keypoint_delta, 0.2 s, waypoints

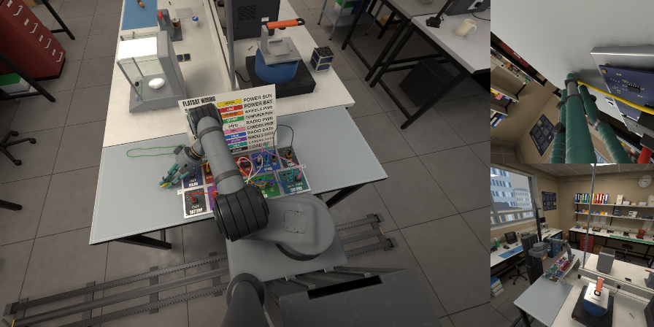R -364 824 331, -72 54 -43, 47 84 27, 26. Base. Camera 1709, 0 89 46, 100 0 0

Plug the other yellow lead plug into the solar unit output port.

R500502499498496500503504502 B500500500
